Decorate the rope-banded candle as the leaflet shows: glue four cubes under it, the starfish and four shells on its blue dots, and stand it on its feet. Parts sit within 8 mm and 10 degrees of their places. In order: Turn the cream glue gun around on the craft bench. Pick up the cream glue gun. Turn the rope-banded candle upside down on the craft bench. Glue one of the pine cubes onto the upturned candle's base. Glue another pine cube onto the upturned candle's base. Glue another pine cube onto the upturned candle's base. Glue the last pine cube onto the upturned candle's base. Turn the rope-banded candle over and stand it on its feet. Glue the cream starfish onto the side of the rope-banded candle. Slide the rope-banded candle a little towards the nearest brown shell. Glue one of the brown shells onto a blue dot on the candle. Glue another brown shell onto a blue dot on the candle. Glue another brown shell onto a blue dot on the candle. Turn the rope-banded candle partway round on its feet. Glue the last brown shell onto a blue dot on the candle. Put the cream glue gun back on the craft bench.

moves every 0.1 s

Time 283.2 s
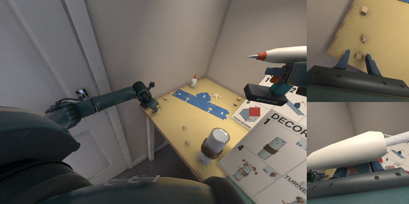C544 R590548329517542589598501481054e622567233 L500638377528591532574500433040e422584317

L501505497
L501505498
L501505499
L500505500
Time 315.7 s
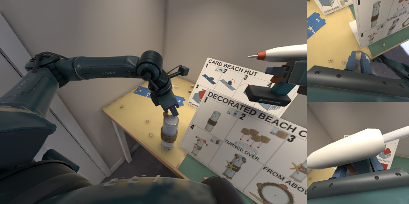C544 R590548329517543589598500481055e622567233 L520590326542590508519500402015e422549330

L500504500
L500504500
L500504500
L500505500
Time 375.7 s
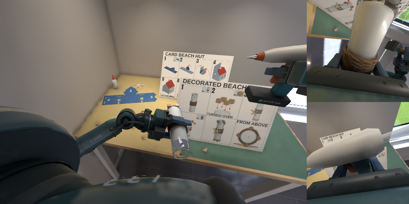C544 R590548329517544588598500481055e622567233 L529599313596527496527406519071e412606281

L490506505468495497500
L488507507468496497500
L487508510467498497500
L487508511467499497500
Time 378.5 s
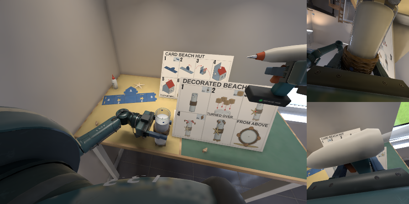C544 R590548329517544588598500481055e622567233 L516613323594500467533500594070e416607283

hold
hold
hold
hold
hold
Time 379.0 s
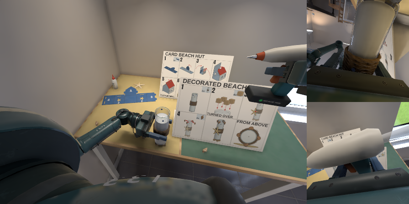C544 R590548329517544588598500481055e622567233 L516613323594500467533500594085e416607283

L500500500
hold
hold
L494500502
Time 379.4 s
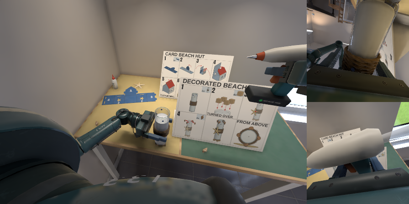C544 R590548329517544588598500481055e622567233 L516613323594501467533500594091e416607283

L483500506
L474500509
L471499509
L472498510501502501500
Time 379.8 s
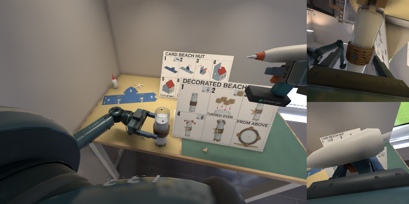C544 R590548329517544588598500481055e622567233 L506613326594501467533500594091e411604283

L474497511503505503500
L483488517508509504500
L497475526513512505500
L510464532515512504500
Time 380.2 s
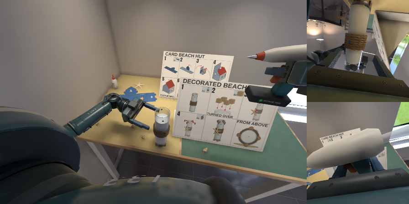C544 R590548329517544588598500481055e622567233 L501606335589512455546490588091e411598294

L519460533515508503500e528485543
L523459531514505501500
L526459530514503500500
L527458530514502499497
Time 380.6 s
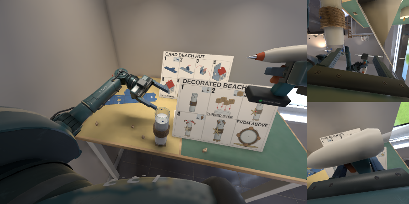C544 R590548329517544588598500481055e622567233 L511589348585523452553473581091e422592311

L529458529514501499500
L530458528515499499497
L530458527516498499500
L531458526517498499497
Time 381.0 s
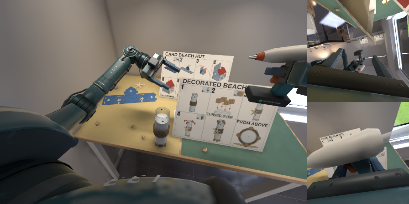C544 R590548329517544588598500481055e622567233 L523571360585532459552455573082e435581323

L531458525518497499500
L531457524519496500497
L531456523521495500500
L531455521523494502495e526467512
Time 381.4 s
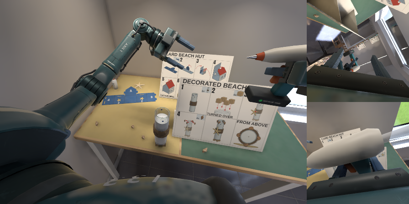C544 R590548329517544588598500481055e622567233 L537553370587542474548436559075e447567331

L529456518526493503500
L523459514528492505495
L515465508529492508500
L506474501528493511496
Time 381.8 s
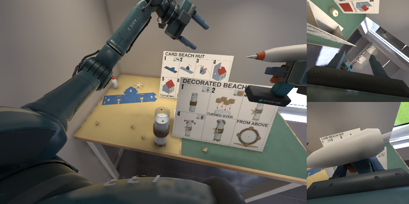C544 R590548329517544588598500481055e622567233 L545537375584555503550421535066e453553334

L497481496528495513500
L488489490527497515496
L479495486525500517500
L472501483523503519500
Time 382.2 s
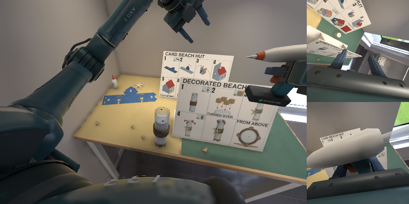C544 R590548329517544588598500481055e622567233 L539533370569566529567426506061e448546335

L467506481522506521500
L465510480520509522500
L463512480518512523500
L462512480516515523500
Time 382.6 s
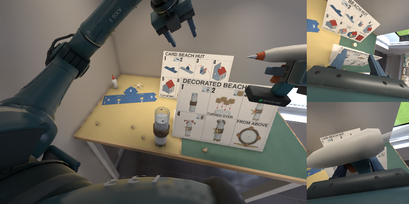C544 R590548329517544588598500481055e622567233 L524537362552575542586454477061e438543334

L463513481514516522500
L464513482513518521500
L466513483512520521500
L471511486510518518500
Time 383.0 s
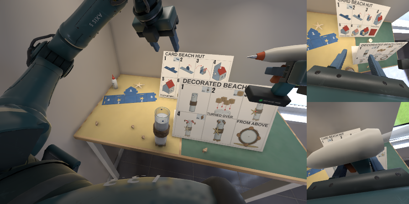C544 R590548329517544588598500481055e622567233 L510542355539580545585488448061e427541332

L478508489507514514500
L487505493504509509500
L495502497501505504500
hold
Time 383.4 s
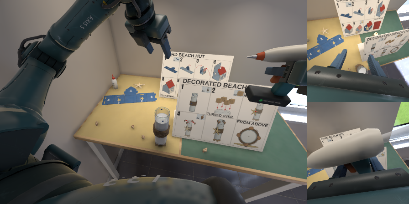C544 R590548329517544588598500481055e622567233 L505544352536582545579500438061e423541330

hold
hold
L499500500 B499501497
B498502490
B496504478
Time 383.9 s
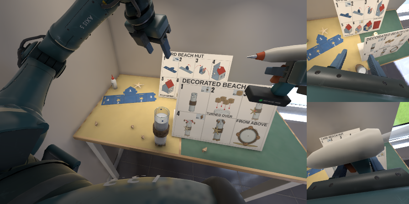C544 R590548329517544588598500481055e622567233 L505544352536582545579499438061e422541330

B493506466
B490509455
B488511446
B487513437
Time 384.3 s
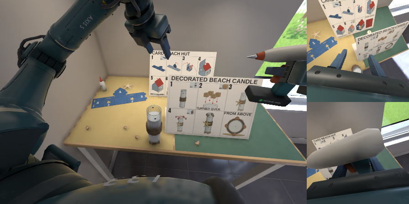C544 R590548329517544588598500481055e622566233 L505544352536582545579499438061e422541330

L500500500 B486514430
B485515424
B485516421
B484516420
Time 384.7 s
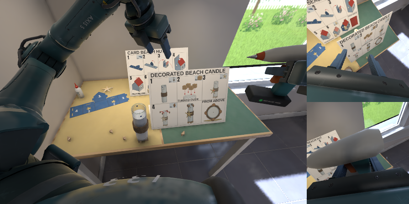C544 R590548329517544588598500481055e622567233 L505544352536582545579499438061e422541330

B484516420
B484516421
B485515424
B486514431
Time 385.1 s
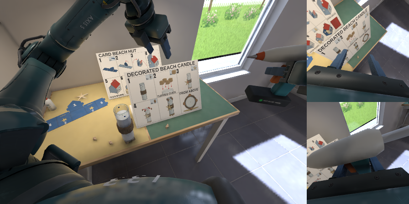C544 R590548329517544588598500481055e622567233 L505544352536582545579499438061e423541330

B488513438
B489511446
B491509455
B493506466
